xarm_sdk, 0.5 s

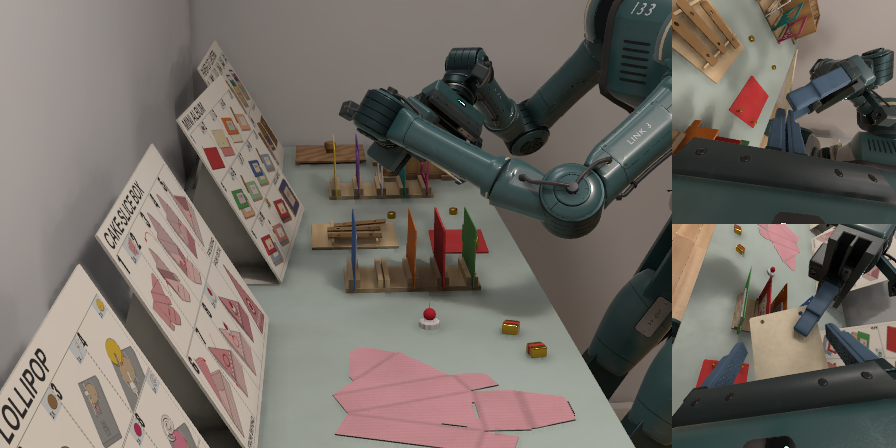R 431 2 173, 34 73 -59, 75 16 64, 110. L 456 27 185, -39 -80 -46, -63 -14 77, 1. Base. Camera 644 1780 597, -3 -96 -29, -100 3 -2
right.set_servo_cartesian([431.2, 1.8, 172.6, 132.9, -29.6, 130.2])
right.set_gripper_position(850)
left.set_servo_cartesian([456.3, 27.1, 184.9, 121.0, -26.5, -40.9])
left.set_gripper_position(7)
base.move(0.0, 0.0, 0.0)

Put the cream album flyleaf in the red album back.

right.set_servo_cartesian([431.2, 1.7, 172.5, 132.8, -29.5, 130.2])
right.set_gripper_position(695)
left.set_servo_cartesian([455.8, 26.8, 184.6, 120.9, -26.5, -40.8])
left.set_gripper_position(123)
base.move(-0.1, -0.1, 0.0)
